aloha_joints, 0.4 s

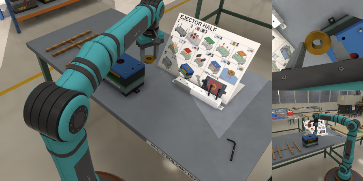R joints -33 -5 98 0 88 -53, 515 295 184, 0 -1 -100, -100 6 0, 55. Base. Camera 25 -404 793, 38 62 -69, 86 -51 1
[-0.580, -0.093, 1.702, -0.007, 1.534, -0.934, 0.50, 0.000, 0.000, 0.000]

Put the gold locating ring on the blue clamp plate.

[-0.789, -0.090, 1.708, 0.001, 1.525, -0.697, 0.41, 0.000, 0.000, 0.000]
